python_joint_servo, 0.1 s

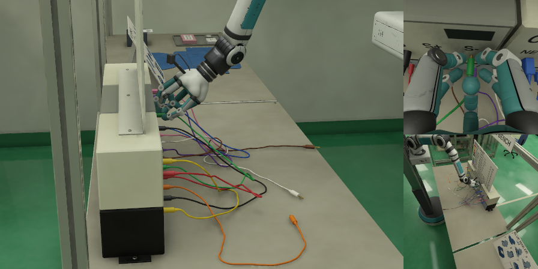R joints 44 67 88 107 35 -3, 642 -366 178, 74 5 -67, -50 -63 -60, 28, tips 0 -24 147, 23 -8 147, 12 17 146, 13 -17 93, -20 -7 147. Torso joints 970. Base. Camera 728 1259 716, -11 -93 -35, -99 12 0
arm.servo_j([0.766, 1.175, 1.530, 1.867, 0.617, -0.056])
arm.gripper.move(0.028)
arm.move_thumb(0.000, -0.024, 0.147)
arm.move_index(0.023, -0.008, 0.147)
arm.move_middle(0.012, 0.017, 0.146)
arm.move_ring(0.013, -0.017, 0.093)
arm.move_little(-0.020, -0.007, 0.147)
torso.move(0.970)
base.move(0.000, 0.000, 0.000)

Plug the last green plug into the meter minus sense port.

arm.servo_j([0.766, 1.175, 1.537, 1.884, 0.617, -0.072])
arm.move_middle(0.012, 0.016, 0.146)
arm.move_ring(0.013, -0.017, 0.094)
